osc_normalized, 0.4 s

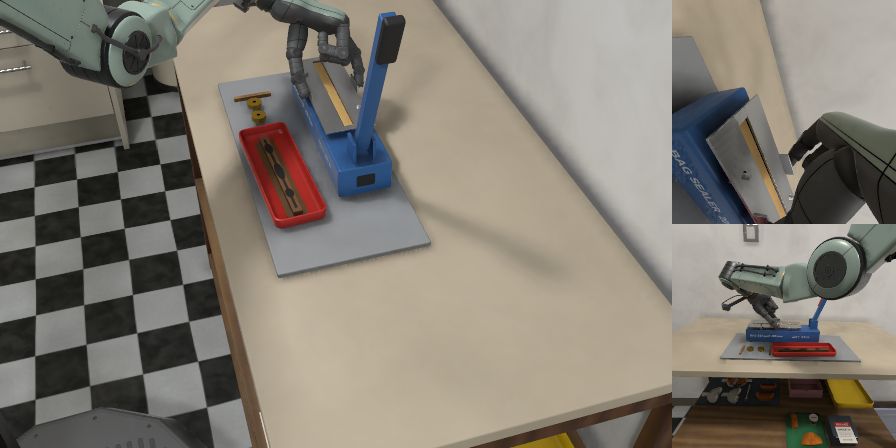R 601 311 98, 1 -64 -77, 100 -2 2, 53, tips 19 7 149, 19 104 150, 8 54 76, -13 52 67. Camera 263 -754 838, 22 69 -69, 95 -31 -1

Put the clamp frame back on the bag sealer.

[0.001, 0.002, -0.052, 0.000, 0.000, 0.000, 0.34, 0.000, 0.000, 0.000, 0.000, 0.000, 0.000, 0.000, 0.000, 0.000, 0.000, 0.000, 0.000]
